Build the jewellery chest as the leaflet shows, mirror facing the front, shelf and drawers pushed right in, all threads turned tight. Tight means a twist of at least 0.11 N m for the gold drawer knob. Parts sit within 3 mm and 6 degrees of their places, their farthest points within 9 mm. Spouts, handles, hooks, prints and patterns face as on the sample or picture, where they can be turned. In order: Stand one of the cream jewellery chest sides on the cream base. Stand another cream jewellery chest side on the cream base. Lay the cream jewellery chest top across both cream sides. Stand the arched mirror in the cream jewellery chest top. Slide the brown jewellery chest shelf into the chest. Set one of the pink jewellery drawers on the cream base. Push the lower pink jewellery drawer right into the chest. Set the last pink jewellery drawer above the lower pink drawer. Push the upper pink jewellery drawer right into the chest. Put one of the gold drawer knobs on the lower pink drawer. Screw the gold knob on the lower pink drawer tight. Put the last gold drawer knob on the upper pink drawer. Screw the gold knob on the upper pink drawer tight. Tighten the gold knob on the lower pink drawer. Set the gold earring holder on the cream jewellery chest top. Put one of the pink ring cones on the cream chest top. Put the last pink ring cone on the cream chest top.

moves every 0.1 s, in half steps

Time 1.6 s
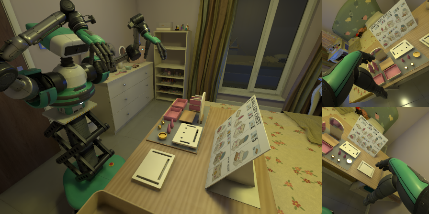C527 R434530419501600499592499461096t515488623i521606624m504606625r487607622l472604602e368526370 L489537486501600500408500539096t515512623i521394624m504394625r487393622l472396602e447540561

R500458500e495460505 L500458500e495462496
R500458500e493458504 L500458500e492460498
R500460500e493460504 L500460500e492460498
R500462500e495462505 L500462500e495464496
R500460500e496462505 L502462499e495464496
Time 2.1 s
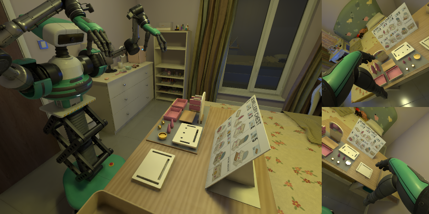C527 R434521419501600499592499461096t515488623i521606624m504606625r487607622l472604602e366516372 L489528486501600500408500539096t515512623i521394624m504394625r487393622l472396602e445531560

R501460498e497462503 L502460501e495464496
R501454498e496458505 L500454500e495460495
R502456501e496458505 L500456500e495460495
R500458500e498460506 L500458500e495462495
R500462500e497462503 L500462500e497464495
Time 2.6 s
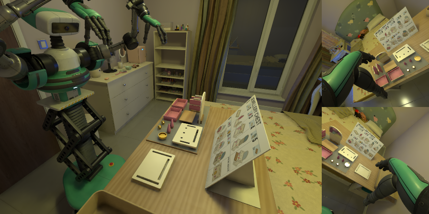C527 R435510419501600499592499461096t515488623i521606624m504606625r487607622l472604602e365506373 L489517486500600500408500539096t515512623i521394624m504394625r487393622l472396602e444521559

R500458500e497458503 L501458498e498462493
R502456501502500501500e499456504 L502456499e498460493
R502452501e498456506 L502452501e498458493
R501458498e499460504 L500460500e498464493
R501462498e501464502 L500462500e500468492
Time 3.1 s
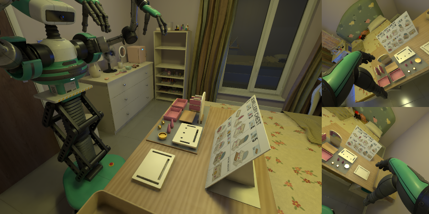C527 R435498419500600500592500461096t515488623i521606624m504606625r487607622l472604602e365495374 L489505486500600500408500539096t515512623i521394624m504394625r487393622l472396602e443511557

R501460498e501462502 L502460499499500502500e500464492
R502460501499500502500e501460502 L502460499e500464492
R500466500e500462500 L500466500e502470494
R500474500e501470498 L500476500e501478496
R500484500e502484499 L500484500e504490493
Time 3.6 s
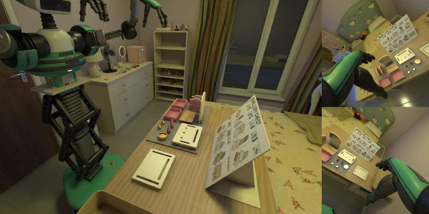C527 R435489419500600500592500461096t515488623i521606624m504606625r487607622l472604602e365486374 L490496486500600500408500539096t515512623i521394624m504394625r487393622l472396602e444503556

Re504498499 Le505502491
R502498499
hold
L500498500
hold
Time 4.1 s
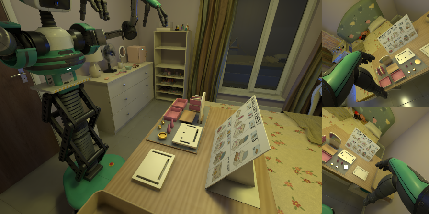C527 R436488419499600500592500461096t515488623i521606624m504606625r487607622l472604602e366485374 L490496485500600500408500539096t515512623i521394624m504394625r487393622l472396602e444504555

hold
B503500498
B508501494
B514501490
B520501485
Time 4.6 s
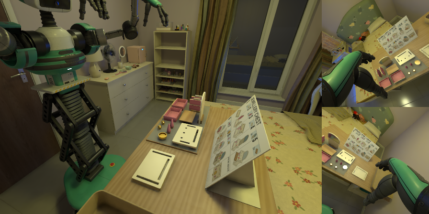C527 R436488417500600500592500460096t515488623i521606624m504606625r487607622l472604602e367485373 L491495483500600500409500541096t515512623i521394624m504394625r487393622l472396602e448504552

B526502481
B531502477
B535502475
B537502473
B539503471
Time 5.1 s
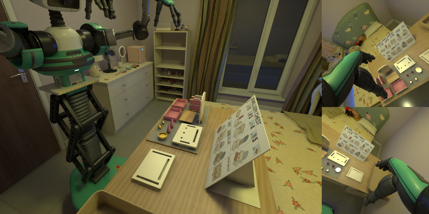C527 R445488406500600500588500453096t515488623i521606624m504606625r487607622l472604602e373485366 L505496468500600500412500547096t515512623i521394624m504394625r487393622l472396602e468504539

B540502470
B541502470
B540502471
B538503472
B535502474
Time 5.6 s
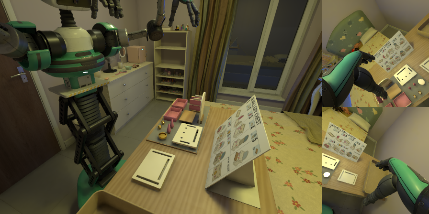C527 R457488387499600500583500444096t515488623i521606624m504606625r487607622l472604602e379485357 L524496442500600500418500557096t515512623i521394624m504394625r487393622l472396602e492504519

B531502477
B527502481
B521502484
B515501488
B509500493
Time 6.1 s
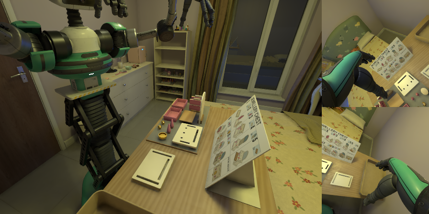C527 R463488376499600500579501438096t515488623i521606624m504606625r487607622l472604602e383485352 L533496426499600500422499562096t515512623i521394624m504394625r487393622l472396602e506503505

hold
hold
hold
hold
hold
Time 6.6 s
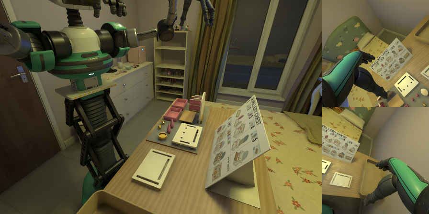C527 R462488375500600500578500438096t515488623i521606624m504606625r487607622l472604602e383485351 L532495425500600500422500562096t515512623i521394624m504394625r487393622l472396602e507503504

hold
hold
hold
hold
hold
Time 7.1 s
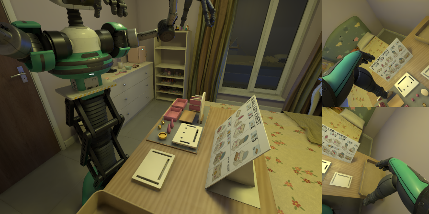C527 R463488375499600500578500438096t515488623i521606624m504606625r487607622l472604602e383485351 L533496425500600500422500562096t515512623i521394624m504394625r487393622l472396602e507503504

hold
Li501500500m501500500r500516501l500505502
Li502500500r500543492l502529507
Li502500500m502500500r502562465l506558491
Lr503547448l507558463
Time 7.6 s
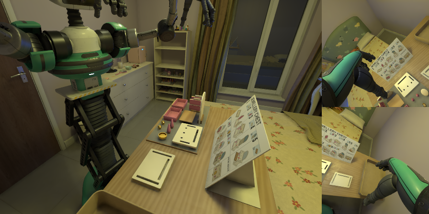C527 R463488375499600500578500438096t515488623i521606624m504606625r487607622l472604602e383485351 L533496425500600500422500562096t515512623i523395624m505394625r488440611l474430608e507503504

Ll505531455
Lr501503481l501506468
hold
Lr500499496l500500495
Ll500500498
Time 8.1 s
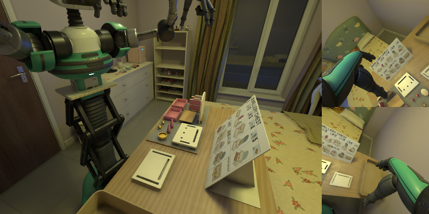C527 R462488375500600500578500438096t515488623i521606624m504606625r487607622l472604602e383485351 L533496425500600500422500562096t515512623i523394624m506394625r490460569l479461561e507503504

Ri501500500m501500500r500484501l500495502 Lr500500498
Ri502500500r500456492l502471507 Lr500500499
Ri502500500m502500500r502438465l506443491
Rr503454448l507443463
Rl504469455
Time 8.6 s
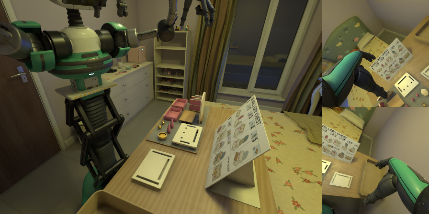C527 R462488375500600500578500438096t515488623i523605624m506606625r489542588l478546593e383485351 L533496425500600500422500562096t515512623i523394624m506394625r490460566l479461560e507503504

Rl501493468
Rl500500490
Rr500501495l501500495
R501500502
R504504507504496499500r500500498l500500498
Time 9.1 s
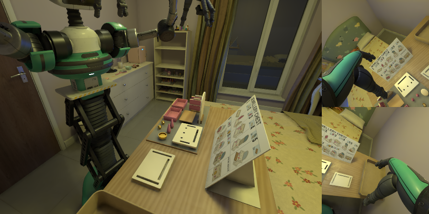C527 R463488375500600500578500438096t515488623i523606624m506606625r490540567l479539560e383485351 L533496425500600500422500562096t515512623i523394624m506394625r490460566l479461560e507503504

R510510517511492497500
R515516529519488497500
R518520540528484495500r500500499e504518493
R521520553535478493500e503524490
R521518566544476491500e503532488
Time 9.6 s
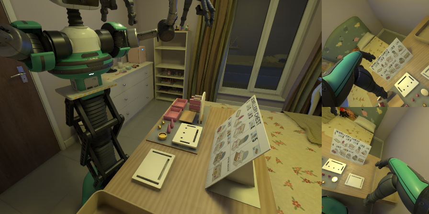C527 R466492383501599515584507447096t515488623i523606624m506606625r490540566l479539560e384489349 L533496425500600500422500562096t515512623i523394624m506394625r490460566l479461560e507503504

R521514576552476491500e505536489
R519506584561474490500e505540489
R513492591572476488500e506550487
R509474589582478489500e504556486
R503452582590480489500e499556487
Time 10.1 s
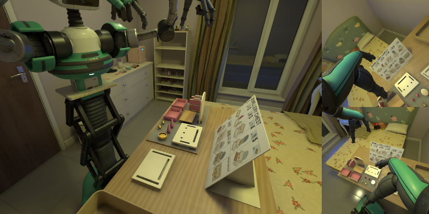C527 R471491408500573568595521477096t515488623i523606624m506606625r490540566l479538560e386500346 L533496425500600500422500562096t515512623i523394624m506394625r490460566l479461560e507503504

R499430566598484492500e499560489
R497410543607490494500e494570490
R499398510615496498500e492576492
R505390472619500504500e489574495
R513392429626504510500e486576498
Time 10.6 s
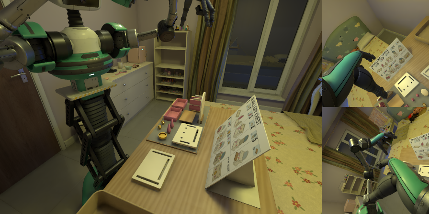C527 R471466417495490599597524507096t515488623i523606624m506606625r490540566l479538560e385517344 L533496425500600500422500562096t515512623i523394624m506394625r490460566l479461560e507504504

R523406384630510517500e481578503
R533444347632512526500e478582506
R544488325632510534500e476582510
R552538319627508543500e477582515
R559586323622508548500e476582520
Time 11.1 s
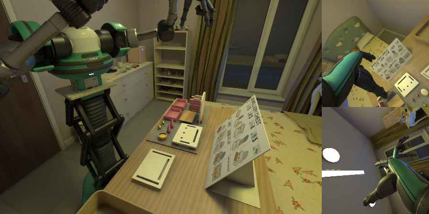C527 R479450382514411544593527526096t515488623i523606624m506606625r490540566l479538560e379536346 L533496425500600500422500562096t515512623i523394624m506394625r490460566l479461560e507504504

R557632337616506553500
R553674359612504560500
R541706387607500564500e467570530
R527726422602498567500e464566534
R511738459596494568500e463562536
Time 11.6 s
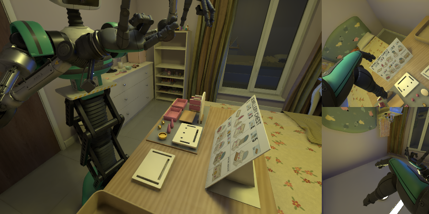C527 R494490343559432457577533554096t515488623i523606624m506606625r490540566l479538560e371554353 L533496425500600500422500562096t515512623i523394624m506394625r490460566l479461560e507503504

R491732487589492568500e460550533
R474724503583490566500e458536526
R457706507578490565500e458518516
R441690503571494565500e460502503
R428666497566496564500
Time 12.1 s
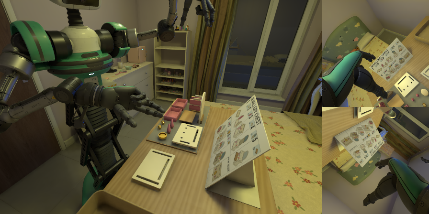C527 R490551340580517442555521581096t515488623i523606624m506606625r490540566l479538560e360561358 L533496425500600500422500562096t515512623i523394624m506394625r490460566l479461560e507503504

R420640490559500558500
R414614487554502552500
R416590487547504546500e472474488
R422570491543506541500e475472487
R429552493537506533500e478476490
